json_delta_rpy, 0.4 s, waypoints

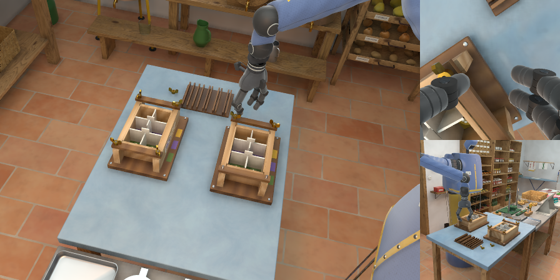R 687 -434 108, 0 0 -100, -36 -93 -1, 46, tips 0 -35 177, 15 33 178, -15 34 178. Base. Camera 414 601 1108, 24 -62 -75, -89 -45 9

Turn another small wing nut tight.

{"arm": {"position": {"x": 12.8, "y": 35.7, "z": -0.1}, "rotation": {"roll": -0.1, "pitch": 0.1, "yaw": 8.7}, "thumb": {"thumb_x": 0.0, "thumb_y": 0.2, "thumb_z": 0.2}, "index": {"index_x": 0.0, "index_y": 0.3, "index_z": 0.1}, "middle": {"middle_x": 0.0, "middle_y": -0.3, "middle_z": 0.0}}, "base": {"forward": -0.1, "left": 0.0, "turn_left": 0.0}}
